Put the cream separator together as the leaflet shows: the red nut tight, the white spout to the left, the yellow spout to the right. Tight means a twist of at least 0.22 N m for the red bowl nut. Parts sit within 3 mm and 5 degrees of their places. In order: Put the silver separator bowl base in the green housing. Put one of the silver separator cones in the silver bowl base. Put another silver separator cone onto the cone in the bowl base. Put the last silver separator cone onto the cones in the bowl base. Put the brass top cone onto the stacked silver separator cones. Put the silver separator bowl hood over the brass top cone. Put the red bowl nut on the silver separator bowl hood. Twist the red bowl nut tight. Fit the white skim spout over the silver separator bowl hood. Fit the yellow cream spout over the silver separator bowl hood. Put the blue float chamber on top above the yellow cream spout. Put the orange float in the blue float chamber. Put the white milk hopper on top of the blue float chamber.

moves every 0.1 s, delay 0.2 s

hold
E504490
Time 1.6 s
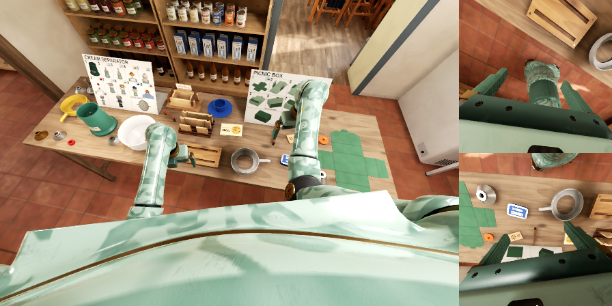C562 R562647346500600499401500490110e548605276 L451663321500600501599500511110e448612248 E494562

E512469
E522445
E526435
E521448
hold
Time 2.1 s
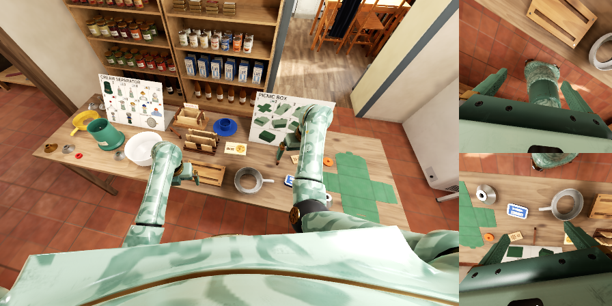C554 R568650340500600499400500495110e550608272 L455665321500600501600500506110e448614249 E497554

hold
hold
hold
hold
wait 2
R500499500
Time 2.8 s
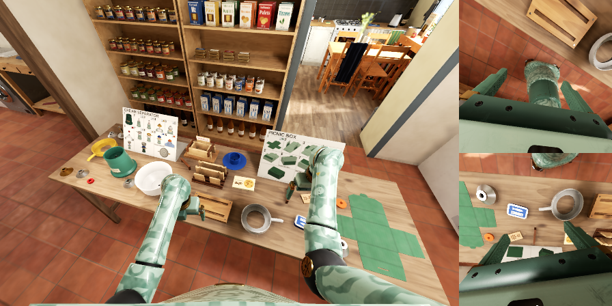C546 R574652335500600499400500501110e552611267 L461668322500600501600500500110e449617250 E500546

R501498500500499498500
R503497502500497496500
R504496503500495494500
R505493504500494491500
R507490505499493488500e506500502
R508488507499491486500e508500503
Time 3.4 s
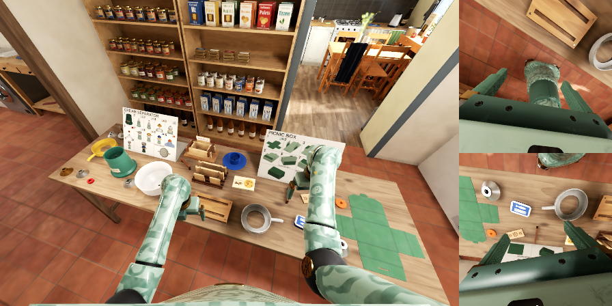C546 R575651336507600499400507496110e552610267 L461668322500600501600500500110e449617250 E500546

R509486508499489484500e508499503
R509483509499488481500e507499503
R509479511499487478500e508499503
R509476512499486476500e509499503
R508472513499485474500e510499503
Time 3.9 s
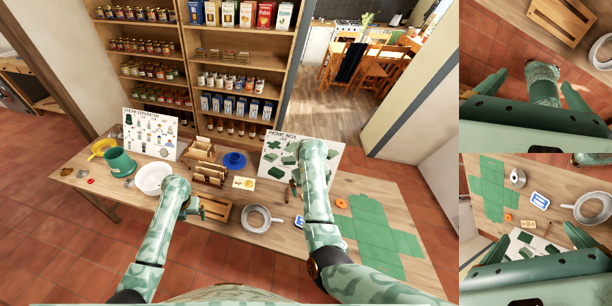C546 R579645339533595501407532480110e556610269 L461668322500600501600500500110e449617250 E500546

R505468514500484472500e510499502
R501458518504484469500e511498503
R494444522510484467500e513497505
R485434523515484467500e514496507
R475429520518483467500e515495507
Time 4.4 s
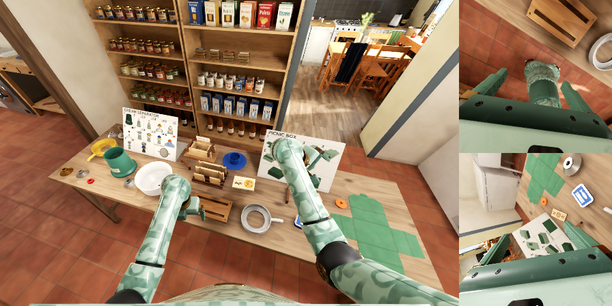C546 R582625348575563519448575458110e561609271 L461668322500600501600500500110e449617250 E500546

R470422515520483463500e518494508
R481406507520488454500e523491512
R500391497519500447500e528486515
R507386485518513444500e529482517
R498389473518522443500e529479518
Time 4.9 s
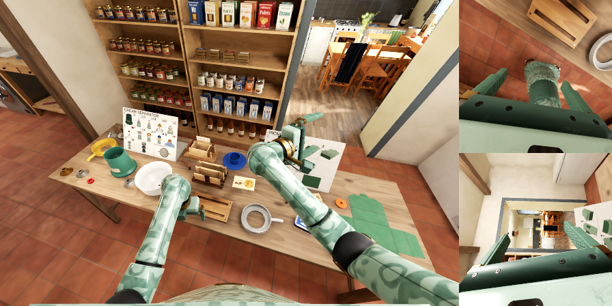C546 R572588356586500551513597478110e570606275 L461668322500600501600500500110e450617250 E500546

R481402463519527444500e530478516
R465416455521532445500e530476515
R452436451523536447500e530475513
R443458452526539450500e530473511 L500499499
R436480455530540453500e529471510
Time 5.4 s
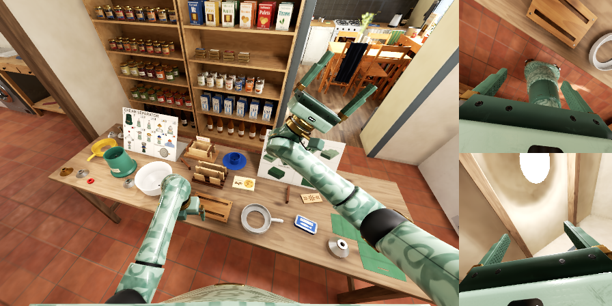C546 R562532339541409501589540476110e585596283 L461668322500600501600500500110e449617250 E500546

R432499456536534458500e525469511
R431516454541524462500e519466514
R436532454544516464500e515462516
R448545460545511467500e514461514
R463556471546509468500e513461512
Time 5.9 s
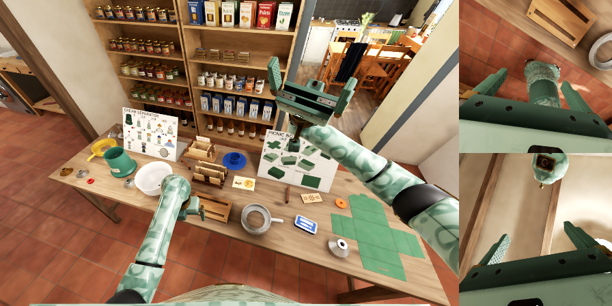C546 R528529315456428446576503435110e597581289 L460668322500600501600500500110e449617250 E500546

R478564484546507470500e513461509
R493566497546505472500e512461507
R505563510544503473500e512462504
R516558520542502474500
R525551528541500475500
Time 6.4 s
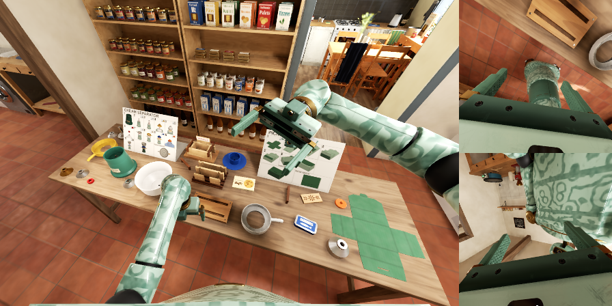C546 R514557305431506428572516432110e604562295 L460668322500600501600500500110e449617250 E500546

R533543534538498477500
R539534538535498478500
R542525539532497478500
R542516539530497479500
R540508536526497480500
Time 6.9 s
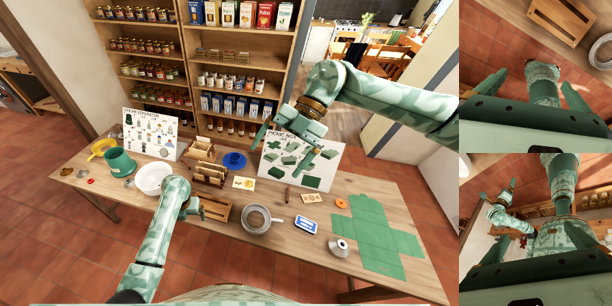C546 R529583321449575458581526448110e609546294 L460668322500600501600500500110e449617250 E500546

R536500531521500481500
R528493523514504482500e500485499
R518488513508508484500e495488503
R509486506504511487500e493492505
R504486502502512490500e491493506
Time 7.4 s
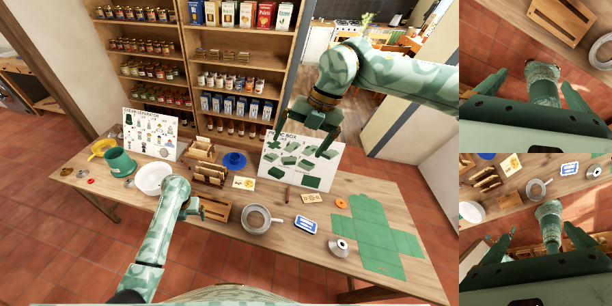C546 R550586339484599496589512457110e612536292 L460668322500600501600500500110e449617250 E500546

R502489500501510493500e494495504
R501491500500508495500e494496504
R501493500500506497500e495495503
R500497499500503498500e497499502
hold
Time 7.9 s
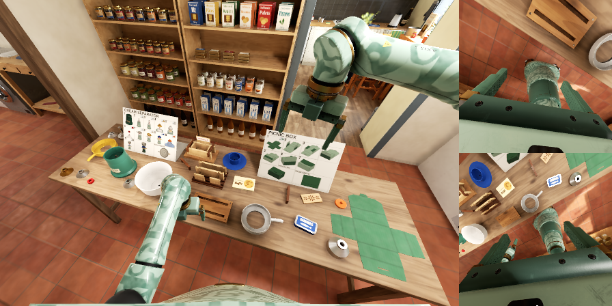C546 R552580340499600500581501441110e608532294 L461668322500600501600500500110e449617250 E500546

hold
R500500500500500500500
hold
hold
L502498503501501500500
L506493510502504499500
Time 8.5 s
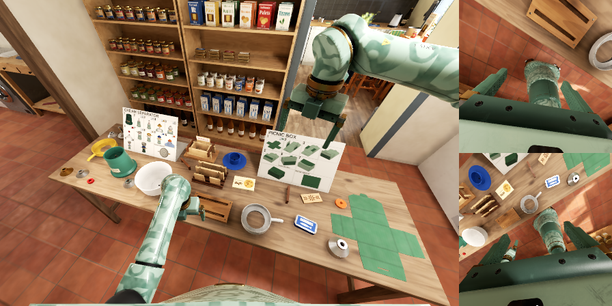C546 R552579340500600500580500440110e608532295 L460668322500600501600500500110e449617250 E500546

L511486520504509497500e492497515
L517478529506514496500e486495524
L521472535508518497500e484491530
L524466538509522497500e482487536
L525461538509525497500e478481541
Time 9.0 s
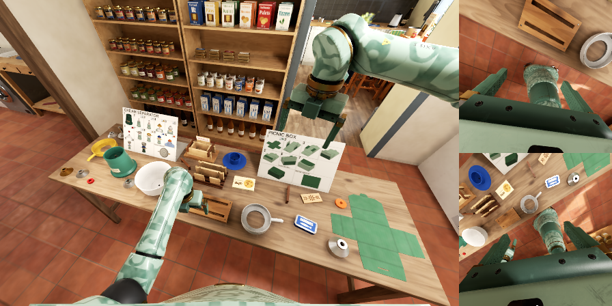C546 R552579340500600500580500440110e608532295 L465662330504600506599497488110e447616256 E500546

L522459535508528499500e475476545
L516458532507529501500e473469547
L508459528504529503500e470463547
L498460524502527505500e469455545
L486463520500524507500e467450540
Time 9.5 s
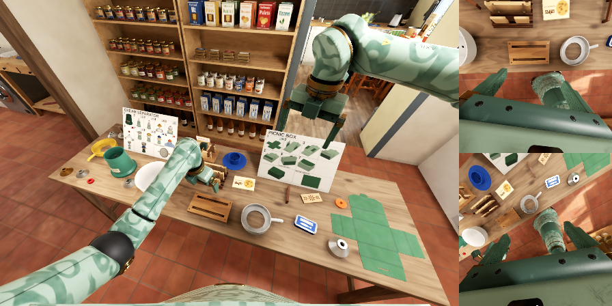C546 R552579340500600500580500440110e608532295 L477643349511598517583501444110e435605278 E500546

L475464518498521508500e466445535
L465465515496517508500e467444528
L457465513495512507500e468443521
L452464510494508506500e470444514
L449464508494504504500e471446508
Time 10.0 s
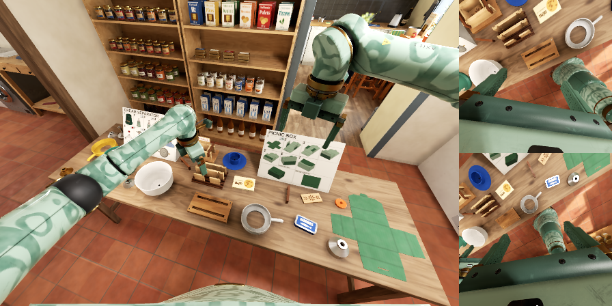C546 R552579340500600500580500440110e608532295 L469623359504599513553509415110e419579298 E500546

L451465505495501502500e473451502
L454467503495499501500e477457498
L461470501496498500500e481464495
L468474499497497499500e484471494
L475480498498497499500e488478495
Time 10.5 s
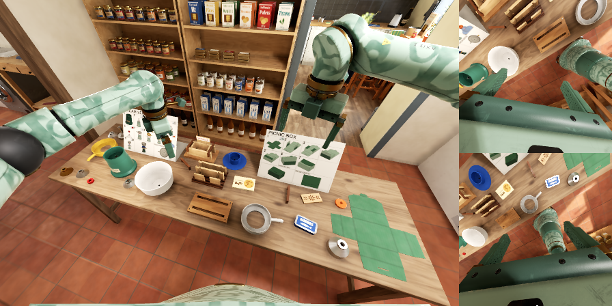C546 R552579340500600500580500440110e608532295 L446607363498600505546505411110e405552301 E500546

L482486499498498499500e492485495
L491492499
L497497500
hold
hold
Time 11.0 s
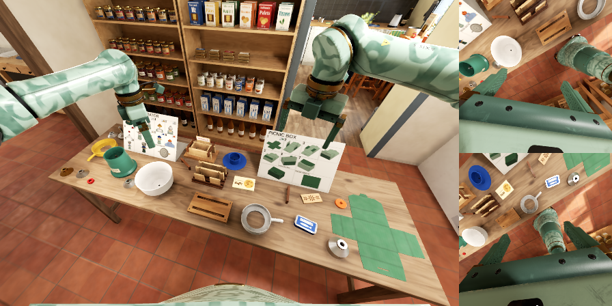C546 R552579340500600500580500440110e608532295 L432597363500600500549500413110e399542299 E500546

R500499499
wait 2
L500499498
hold
L500499499
hold
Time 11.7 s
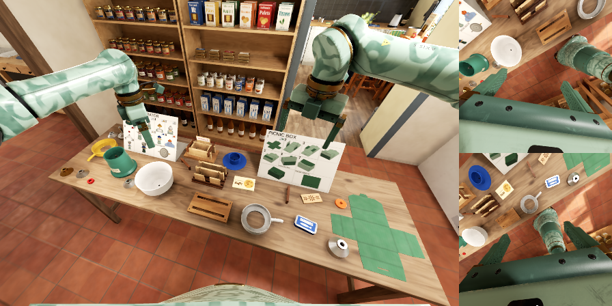C546 R552579340500600500580500440110e608532295 L432597363500600500549500413110e399542299 E500546

hold
B500501498
B502503487
B505508470
B508512454
B510515442
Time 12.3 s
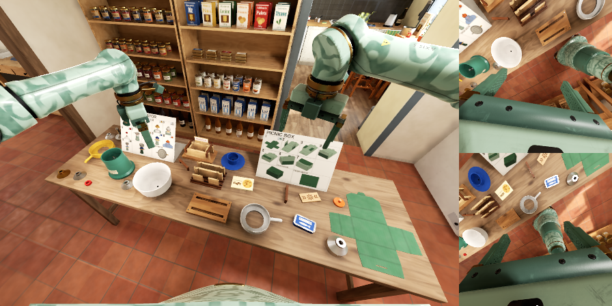C546 R552579340500600500580500440110e607532296 L432597363500600500549500413110e398542298 E500546

B512517436
B512517437
B510515444
B507511459
B504506477
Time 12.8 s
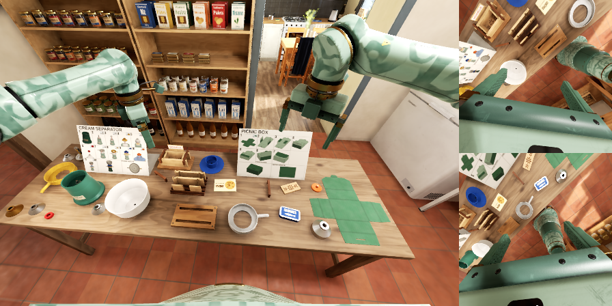C546 R552579340500600500580500440110e608532296 L432597363500600500549500413110e398542296 E500546

hold
hold
hold
hold
hold
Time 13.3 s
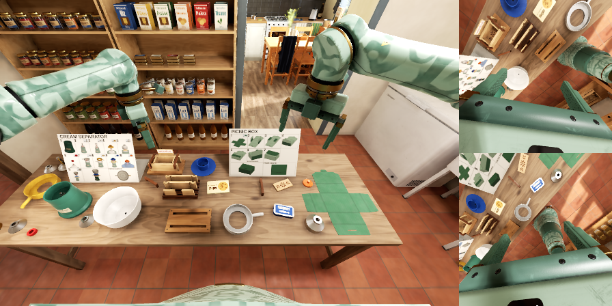C546 R552579340500600500580500440110e608532295 L432597363500600500549500413110e399542299 E500546

R500501500 L500501500
R500504499e500504500 L500503499e500505500
R500508499e500508500 L500508499e500511500
R500512499e500512500 L500513499e500516500
R500515500e500515500 L500516500e500519500
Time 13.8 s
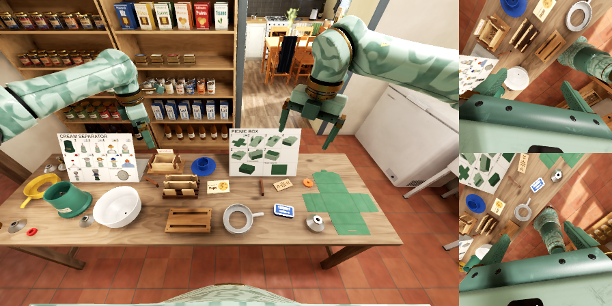C546 R552580340500600500580500440110e608532295 L432597363500600500549500413110e399543299 E500546

R500520500e501519500 L500519500e500522501
R500524499e501522500 L500523500e500524501
R500525499e501524501 L500525500e499525501
R500525500e501524501 L500526499e499526501
R500522500e501523501 L500523499e499524501
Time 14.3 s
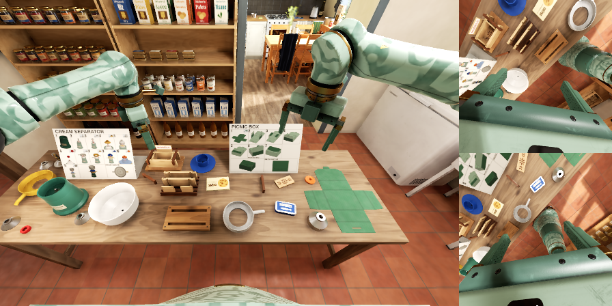C546 R552581339500600500580500440110e608531294 L432598362500600500549500413110e399543298 E500546

R500521499e501521501 L500520499e499522501
R500519499e501519501 L500518499e499520501
R500518499e501518501 L500518499e499519501
R500516500e501517501 L500517500e499518501
R500517500e501518501 L500517500e499519501
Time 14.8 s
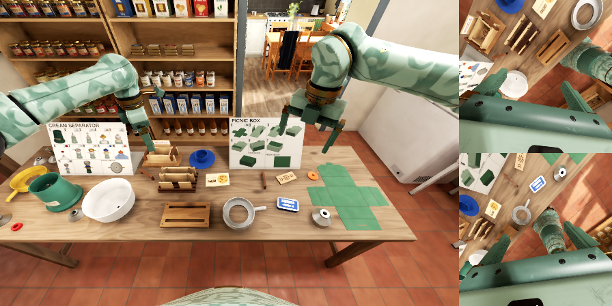C546 R552582338500600500580500440110e609533294 L432599361500600500549500413110e398546298 E500546

R501518500e501518501 L500518500e499519501
R501517499e501518501 L500517499e499519502
R500519499e501520502 L500519499e498521501
R500520500e501521502 L500520500e499521502
R500519500e501520502 L500519500e499520502
